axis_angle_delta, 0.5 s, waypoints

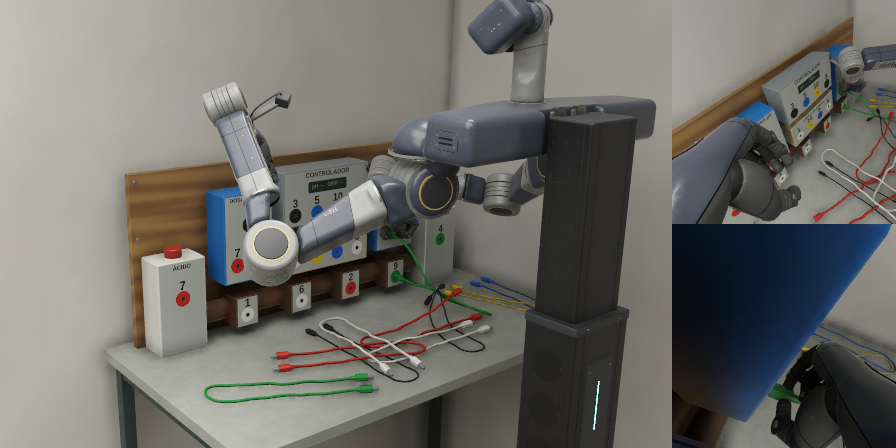R 601 -197 169, 29 8 -95, -9 -99 -11, 1, tips 17 36 105, 18 59 107, 6 45 63, -10 43 56, -22 41 51. L 423 303 423, -10 -39 -92, -86 49 -11, 23, tips 15 -27 125, 21 -66 125, 4 -66 125, -12 -67 122, -28 -69 109. Base. Camera -928 1210 769, 76 -60 -26, -62 -78 1

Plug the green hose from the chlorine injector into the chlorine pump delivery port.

right position: 1.2 0.1 0.0; rotation: -0.11 0.05 -0.99 1.1; gripper: 0.0; thumb: 0.5 2.6 -2.0; index: 0.7 -2.7 -2.1; middle: 0.0 -0.1 0.1; ring: 0.0 -0.1 0.0; little: 0.0 0.0 0.0
left position: 0.1 0.0 -0.1; rotation: 0.35 0.94 -0.06 0.1; thumb: 0.0 0.0 0.0; index: 0.0 0.0 0.0; middle: 0.0 0.0 0.0; ring: 0.0 0.0 0.0; little: 0.0 0.0 0.0
base: 0.0 0.0 0.0
